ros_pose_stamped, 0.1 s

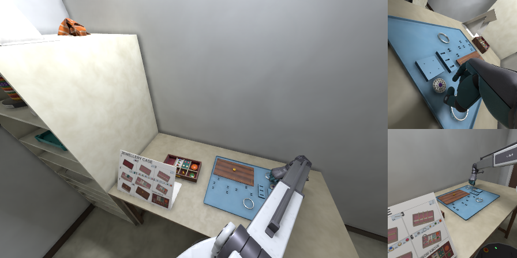R 392 -518 48, 0 1 -100, 16 99 1, 3, tips 18 32 104, 18 63 105, 6 36 87, -8 32 78, -19 32 71. Base. Camera 37 150 934, 76 -17 -63, -22 -98 0
pose: {position: {x: 0.3921, y: -0.5176, z: 0.0477}, orientation: {x: 0.078, y: 0.997, z: 0.003, w: 0.001}}
gripper: {position: 0.0033}
thumb: {thumb_x: 0.0176, thumb_y: 0.0317, thumb_z: 0.1037}
index: {index_x: 0.0183, index_y: 0.0634, index_z: 0.1045}
middle: {middle_x: 0.0059, middle_y: 0.0365, middle_z: 0.0867}
ring: {ring_x: -0.0083, ring_y: 0.0315, ring_z: 0.0781}
little: {little_x: -0.0185, little_y: 0.0319, little_z: 0.0707}
base: {forward: 0.0000, left: 0.0000, turn_left: 0.000}

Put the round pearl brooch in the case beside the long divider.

pose: {position: {x: 0.3907, y: -0.5203, z: 0.0444}, orientation: {x: 0.082, y: 0.997, z: -0.001, w: 0.002}}
gripper: {position: 0.0035}
thumb: {thumb_x: 0.0176, thumb_y: 0.0316, thumb_z: 0.1037}
index: {index_x: 0.0182, index_y: 0.0637, index_z: 0.1046}
middle: {middle_x: 0.0058, middle_y: 0.0364, middle_z: 0.0868}
ring: {ring_x: -0.0083, ring_y: 0.0314, ring_z: 0.0775}
little: {little_x: -0.0182, little_y: 0.0321, little_z: 0.0711}
base: {forward: 0.0002, left: 0.0001, turn_left: 0.000}
